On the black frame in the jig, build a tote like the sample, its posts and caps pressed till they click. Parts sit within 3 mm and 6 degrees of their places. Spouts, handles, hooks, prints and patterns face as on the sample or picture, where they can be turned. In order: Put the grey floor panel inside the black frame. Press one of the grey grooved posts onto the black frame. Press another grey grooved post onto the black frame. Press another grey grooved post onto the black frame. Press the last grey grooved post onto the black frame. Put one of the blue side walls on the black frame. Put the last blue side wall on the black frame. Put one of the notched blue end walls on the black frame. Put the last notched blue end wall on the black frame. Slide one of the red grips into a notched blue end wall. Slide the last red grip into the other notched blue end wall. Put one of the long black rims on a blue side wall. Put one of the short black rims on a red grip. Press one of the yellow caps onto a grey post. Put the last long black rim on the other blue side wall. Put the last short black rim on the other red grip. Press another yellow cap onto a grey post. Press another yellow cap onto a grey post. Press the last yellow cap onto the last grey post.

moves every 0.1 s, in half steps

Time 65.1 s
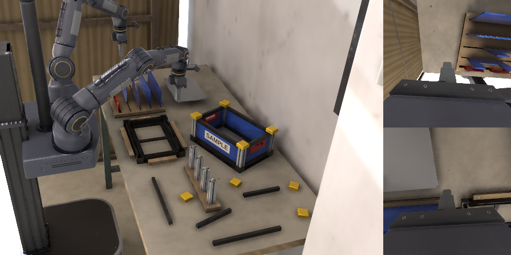C533 R492761710500600499533499406000e455686645 L414739781500600500534500406000e379642724

R518524512 L591540502
R507510504 L592540500
L594542500
R498498498 L593544502e581552514
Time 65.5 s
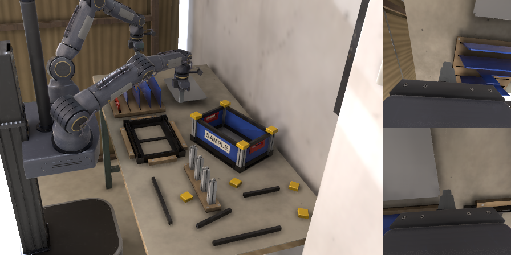C533 R496766712500600499533500406000e455692647 L435749782500600500534500406000e395651729

L593542502
L593542502
L589540502
L581536502
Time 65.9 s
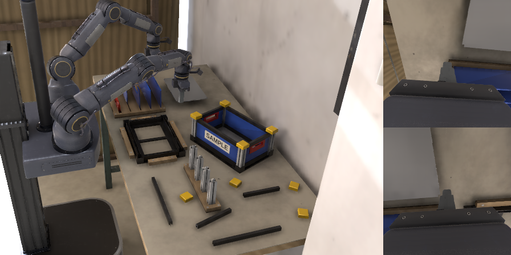C533 R496766713500600500533500406000e455692647 L458760783500600499534500406000e411664732

L573532500500502498500
L553524500
L533514500
L515504499
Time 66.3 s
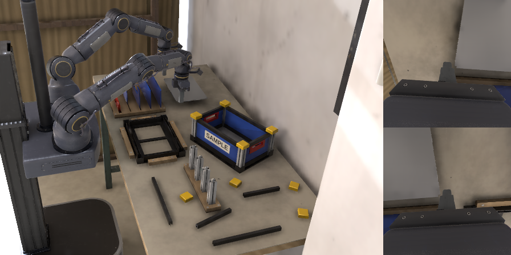C533 R496766713500600500533500406000e455692647 L470766783500600499533499406000e419675733

L503498496502500500500
hold
hold
hold
hold
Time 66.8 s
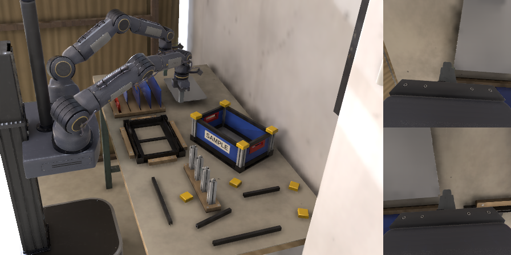C533 R496766713500600500533500406000e455692647 L471766783500600500533500406000e420675733

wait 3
L498498500
hold
hold
L498496498
hold
L496498497
R498510498 L497510495500498500500
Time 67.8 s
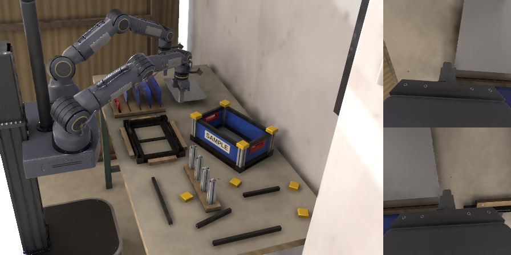C533 R496766713500600500533500406000e455692647 L471766784500600500533500406000e419675733

R498520500 L497520493
R497518505 L498518487
R494508511 L501508484
R491502515502498500500 L504500480
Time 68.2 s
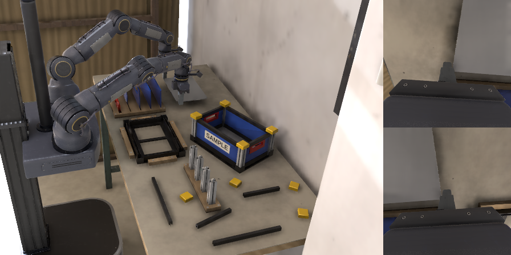C533 R496770714500600500533500406000e454695649 L471770782500600500534500406000e420676733

R491496516 L506496479
R494484511 L503482484
R491464506502500500500 L504466480
R485438493 L502440468496500499500
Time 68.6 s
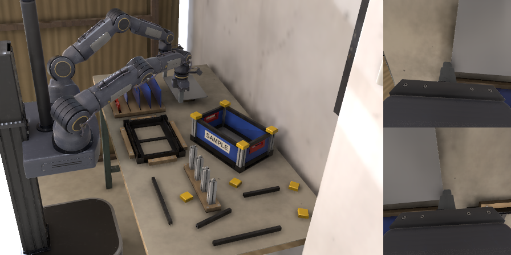C533 R495767715500600498534498406000e453696650 L471766781499600502534502406000e420673731

R482420478504500503500 L497422455
R476416458 L491420435
R471428443503500505500e509414434 L485432420494502501500
R469438433501500506500e507422426 L484442407493502503500
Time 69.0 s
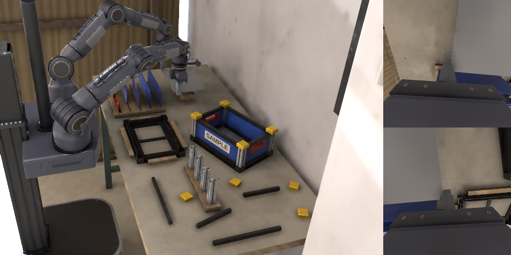C533 R492751705499600498533498406000e454677639 L468751771499600501534501406000e414661724

R466448426 L481452402493500503500
R464456425503498505500 L479460400493500503500
R465460422503498507500 L478464396493502503500
R465466422501500506500 L478470396493502503500
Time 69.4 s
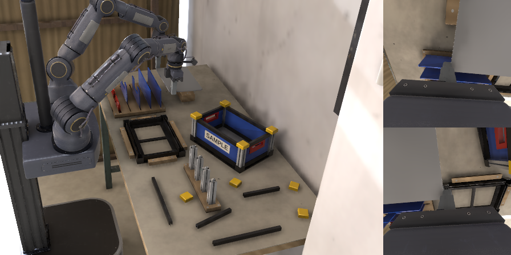C533 R487742687497600496533498406000e453662622 L463742753496600499534501406000e406649715

R464470417501500506500 L476474393493502503500e470464457
R463474419503500507500 L476478395493502503500
R464476415501500506500 L477480391493500503500
R464480417501500506500 L476482393493500503500
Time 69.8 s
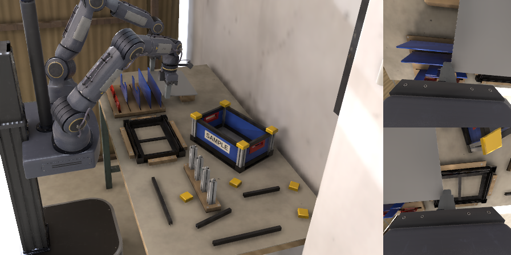C533 R481737667494600494533497406000e449651606 L457738733493600498534500406000e398642706

R464482417501500506500 L474484393493502503500
R465484420 L474486393493502503500
R465486418501500506500 L477488391493500503500
R464490417 L477492391493500503500
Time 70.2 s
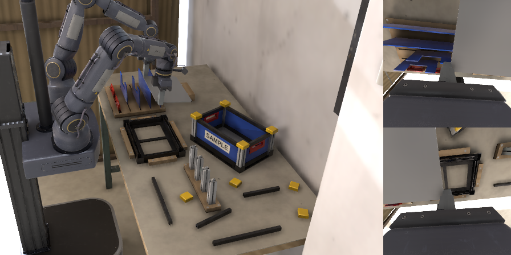C533 R475734647491599492533496406000e441644591 L452735713490599496534500406000e391638701

R464496417503500507500 L474498393491502502500
R465502422503500507500 L474506395491502502500
R467510422501500504500 L476514395493500503500
R466524424501500504500 L478526398493500503500
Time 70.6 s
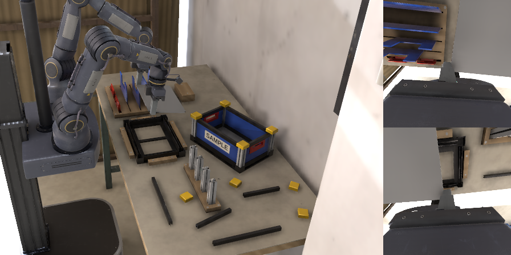C533 R469735627488599491532495406000e432640579 L446737692486599494533499406000e388636696

R469536431501500504500 L478536404
R473552442 L482552417494500501500
R476566455503500505500 L486566428492500500500
R481576472 L491576445
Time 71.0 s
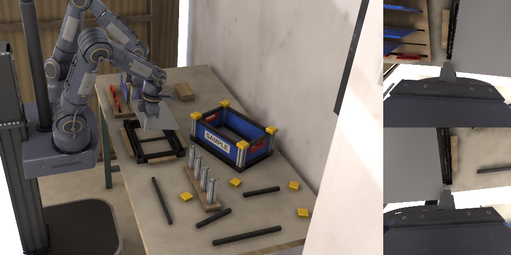C533 R464746611485598490533495406000e430640574 L441749677484598493533499406000e394637689

R486572489 L497572463e549522471
R489556502 L499554475
R490536508 L502532482
R492516511 L503514486
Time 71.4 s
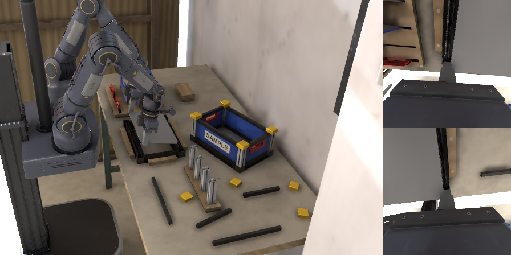C533 R463759608485598489533495406000e436643576 L440761674483598492533498406000e402641685

R493504513504500501500
hold
hold
hold
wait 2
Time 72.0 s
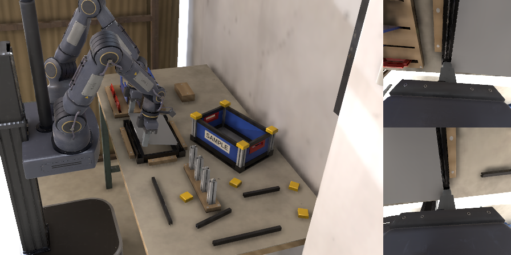C533 R463759608485598489533494406000e437643576 L440762674483598492533498406000e403642685

R495510513504500499500 L504510489
R497522516504498499500e520510502 L504522489497498495500
R497524516 L504524489497498495500
R493522513 L507518487
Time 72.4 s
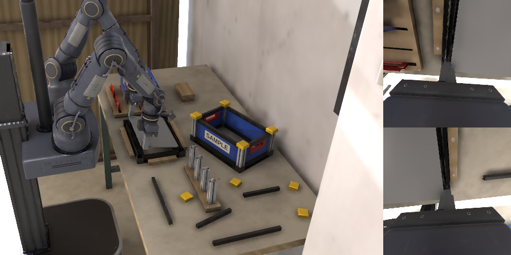C533 R464764608486598489534494406000e440645577 L440766674484598493534498406000e405643684

R491514515 L504512491
R492510519506500499500 L503508495
R495512517 L504506493
R497516516508500502500 L506508489498500498500
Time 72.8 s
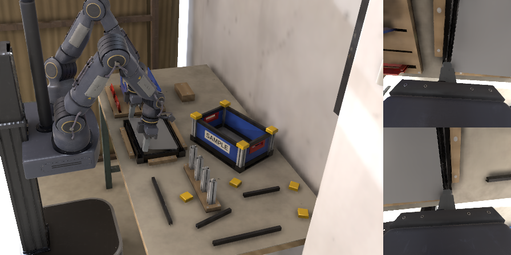C533 R463767609486598489534495406000e442646578 L440769675485599493534498406000e407644684

R500522512510500502500 L509510487500500498500
R500524510510500502500 L511510486500500498500
R498518512 L509508485500500498500
R496510511506500501500 L506504489
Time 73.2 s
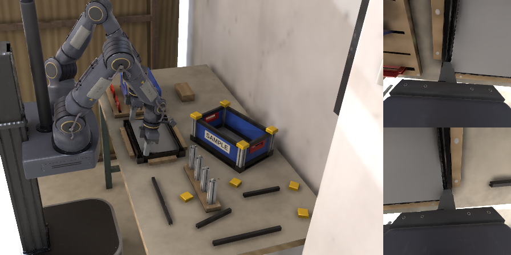C533 R464771609485599492534498406000e446648579 L440772674483599496534502406000e410646681

R496502507 L504500493
R497498504 L502498498
R498498500 L500498502
R499498496 L499498506
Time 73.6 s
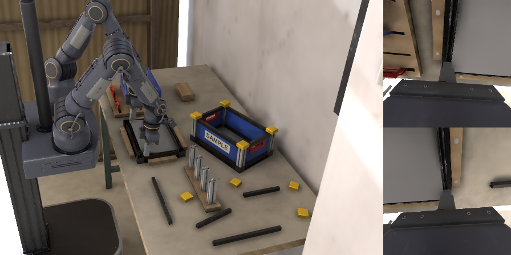C533 R465771608485599494534499406000e446649578 L441772675485599495534500406000e410646682

R502494492 L496494509
R502490490 L496490511
R500484492 L496484509
R499480494 L495482507
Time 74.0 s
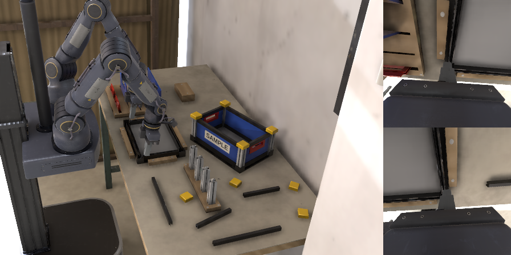C533 R465769607485599494534500406000e444648576 L440769677485599494534500406000e408645684

R498486498 L495488503
hold
L500498500
hold
hold
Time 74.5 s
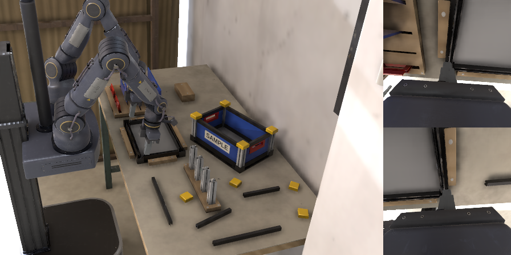C533 R465768606485599494534500406000e443647575 L440768677485599494534500406000e407644684

hold
R498500502 L498500502
R497500504
L498500502
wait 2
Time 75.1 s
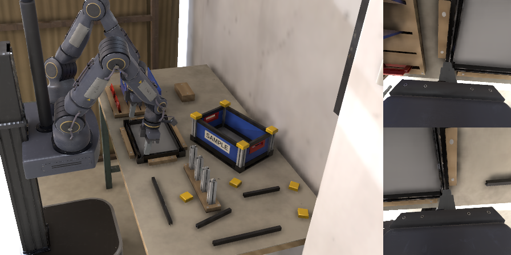C533 R465768607485599494534500406000e443647576 L440768677485599494534500406000e407644684

R511488498500500498540 L497484504
R526478493500500498540 L498464508500504500500
R547462487501500496540 L500444520498516500500
R569448483504500493540 L502434533498526498500
